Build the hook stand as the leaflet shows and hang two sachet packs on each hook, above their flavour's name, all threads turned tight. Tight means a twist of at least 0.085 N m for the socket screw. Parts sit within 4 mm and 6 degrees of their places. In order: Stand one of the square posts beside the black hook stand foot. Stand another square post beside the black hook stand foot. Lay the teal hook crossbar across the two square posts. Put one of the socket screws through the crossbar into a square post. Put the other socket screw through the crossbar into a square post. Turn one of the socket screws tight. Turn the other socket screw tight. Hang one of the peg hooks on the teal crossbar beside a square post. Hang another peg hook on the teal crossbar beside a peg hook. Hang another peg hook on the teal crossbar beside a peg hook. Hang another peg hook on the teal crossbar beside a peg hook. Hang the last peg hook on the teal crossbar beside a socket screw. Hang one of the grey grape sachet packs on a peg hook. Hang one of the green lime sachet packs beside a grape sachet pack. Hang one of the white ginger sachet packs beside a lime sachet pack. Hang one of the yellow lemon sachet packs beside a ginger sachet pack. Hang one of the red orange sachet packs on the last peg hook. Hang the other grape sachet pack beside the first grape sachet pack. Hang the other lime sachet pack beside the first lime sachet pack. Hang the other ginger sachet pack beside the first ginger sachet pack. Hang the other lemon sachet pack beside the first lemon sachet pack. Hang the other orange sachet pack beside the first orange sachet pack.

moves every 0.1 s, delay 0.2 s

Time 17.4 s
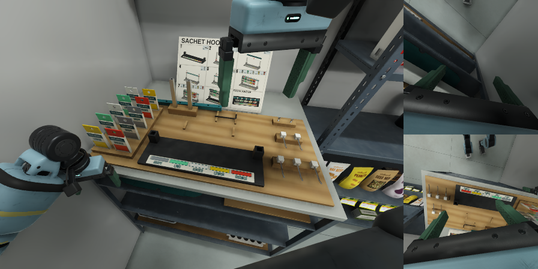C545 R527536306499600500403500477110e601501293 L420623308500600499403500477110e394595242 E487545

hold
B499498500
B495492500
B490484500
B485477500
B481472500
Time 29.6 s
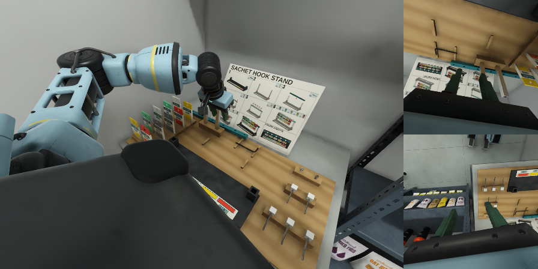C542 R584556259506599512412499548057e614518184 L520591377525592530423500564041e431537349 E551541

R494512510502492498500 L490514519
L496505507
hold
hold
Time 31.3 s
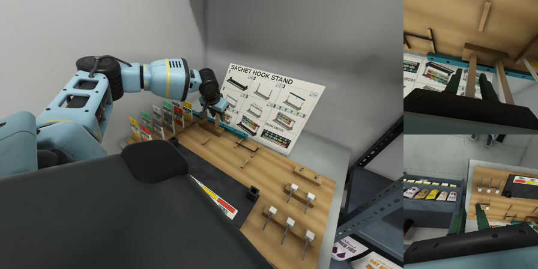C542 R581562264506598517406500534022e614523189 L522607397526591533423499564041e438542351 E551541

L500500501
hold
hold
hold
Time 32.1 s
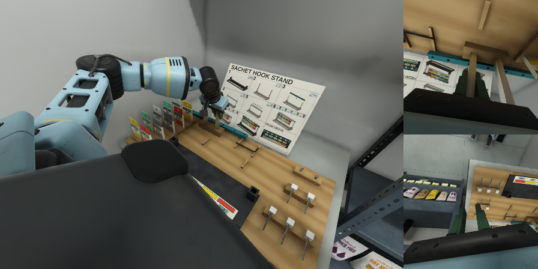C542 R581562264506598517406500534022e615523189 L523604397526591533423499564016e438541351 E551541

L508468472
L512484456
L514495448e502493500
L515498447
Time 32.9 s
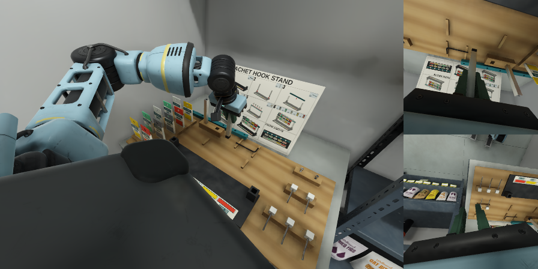C542 R581563265506598517406500534022e615523189 L532589366526591533423499564016e439535351 E551541

L514499448e528488502
R500500500 L514499448e533489501
L515499447e537488500
L514501448e543490497
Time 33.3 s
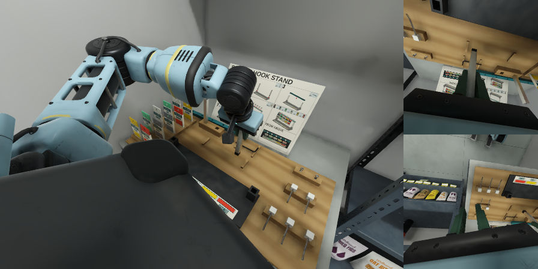C542 R581562265506598517406500534022e615523189 L538588343527591533423499564016e450532352 E551541

L514500448e546490494
L513502451e545490492
L509511467
L504518485
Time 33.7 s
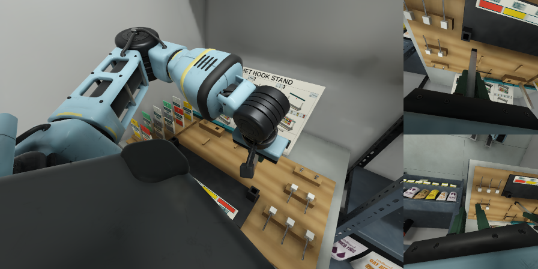C542 R581563265506598517406500534022e615523189 L544588320526591533423499564016e468527351 E551541

L501514496
L500505499
hold
hold
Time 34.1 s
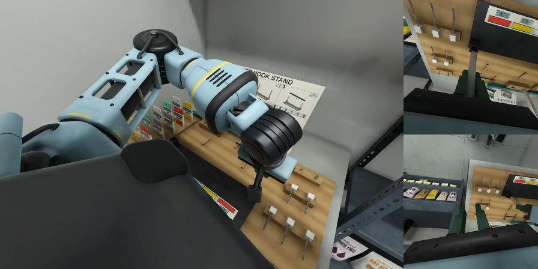C542 R581563265506598517406500534022e615523189 L546593313526591533423500564016e478528349 E551541

L500502500499500500500
L499504499
L499504499
L499504500
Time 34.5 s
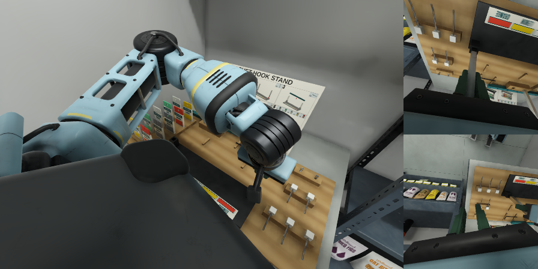C542 R581563265506598517406500534022e615523189 L546594313526591532423500564016e478528349 E551541

L500505500
L500506500
hold
L499501499499500501500
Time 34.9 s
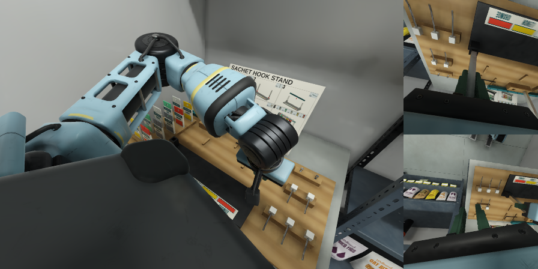C542 R581563265506598517406500534022e615523189 L546596313527591532423500564016e478529349 E551541

hold
hold
L499507499
L499514499
L500517499
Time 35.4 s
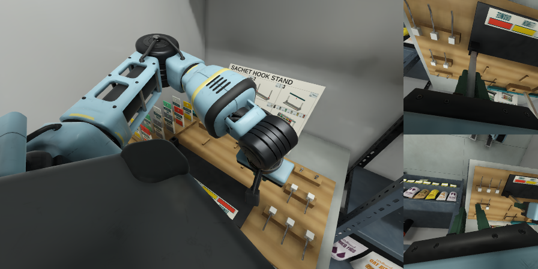C542 R581563265506598517406500534022e615523189 L546597313526591532423500564016e478530349 E551541

L500516499
L499513500
L499508500
L499504499
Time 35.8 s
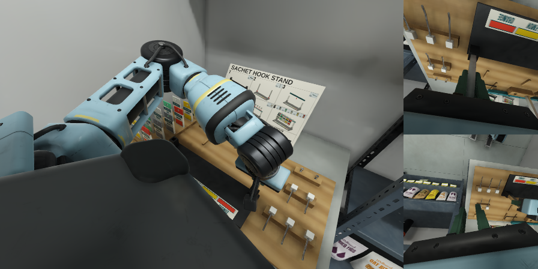C542 R581563265506598517406500534022e615523189 L546603313526591532423500564016e480534350 E551541

hold
hold
hold
L499504500499500501518
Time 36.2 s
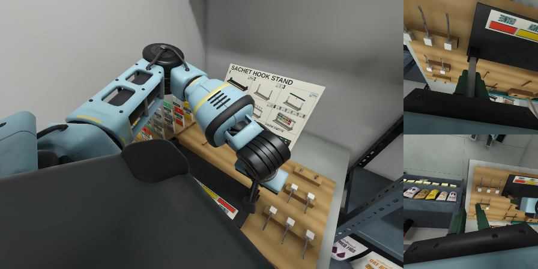C542 R581563265506598517406500534022e615523189 L546605313527591532423500564016e480535350 E551541

Le500498500
hold
L501499500
L499497498
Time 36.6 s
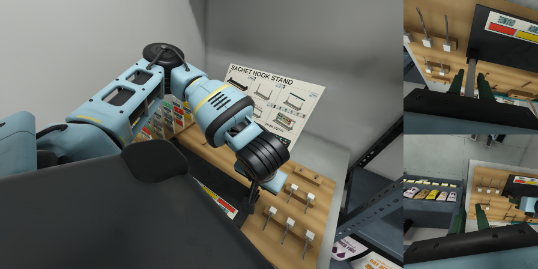C542 R581563265506598517406500534022e615523189 L545606313526591532423500564034e480535350 E551541

L491484489
L484470481
L483459483
L484457493500500500507e484473498
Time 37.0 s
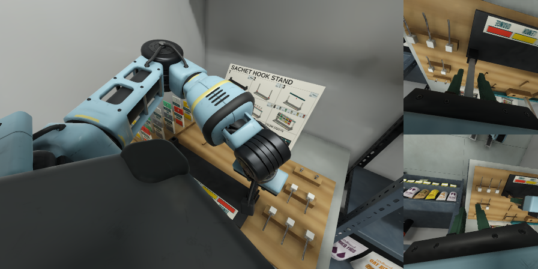C542 R581563265506598517406500534022e615523189 L543601310526591531423500564034e480533349 E551541

L483468514
L481484534
L480499545500500500500
L481506548
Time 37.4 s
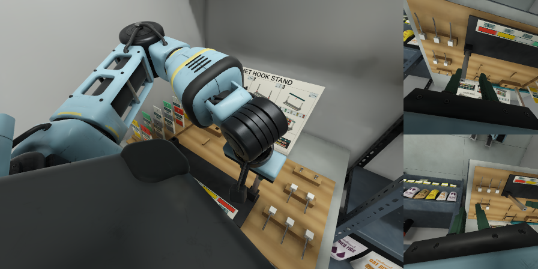C541 R581563265506598517406500534022e615523189 L536586312526591531423500564041e472524350 E551541

L482508548
L482508548e450516497
L482509548e455514494
L482508548e461514492
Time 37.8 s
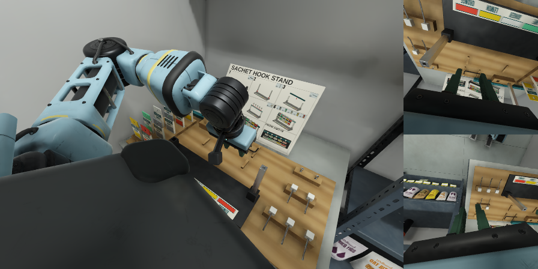C542 R581563265506598517406500534022e615523189 L527588332527591531423500564041e448532352 E551541

L482508548e467513491
L482508548
L482509548501500500500
L481509547
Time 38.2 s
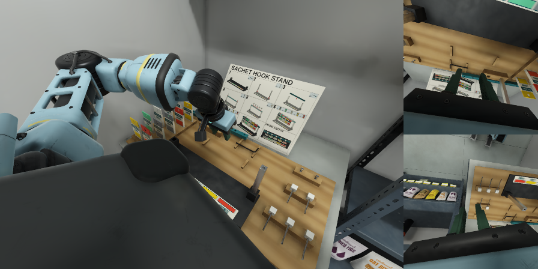C542 R581563265506598517406500534022e615523189 L520592353527591531423500564041e431538349 E551541

L482508548
L482508548
L482508548
L482508548
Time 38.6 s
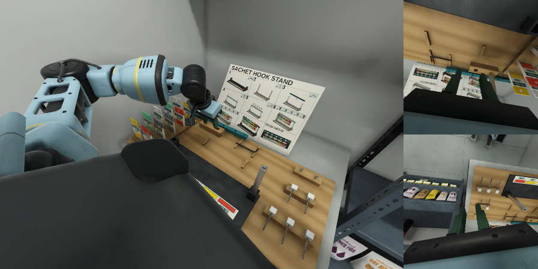C542 R581563265506598517406500534022e615523189 L511596374526591532423500564041e422543345 E551541

L482508548
L483508544
L490505527
L497501509
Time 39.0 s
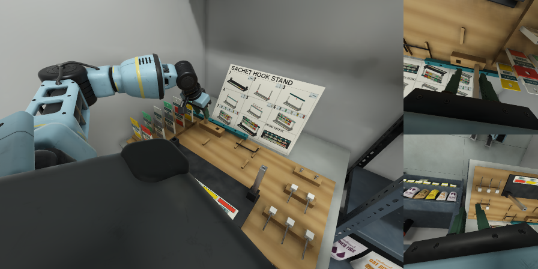C542 R581563265506598517406500534022e615523189 L503600395526591532423500564041e419544344 E551541

hold
hold
hold
hold
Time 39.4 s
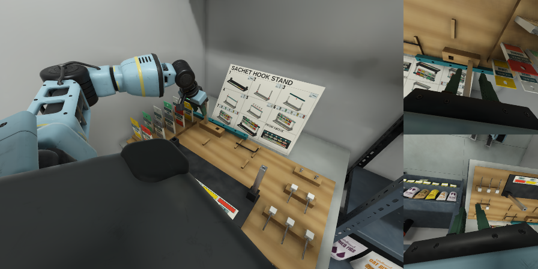C542 R581563265506598517406500534022e615523189 L502601400526591532423500564041e420544345 E551541

L506505507
L512510514
L514513516e519495509
L513512515
L511508513
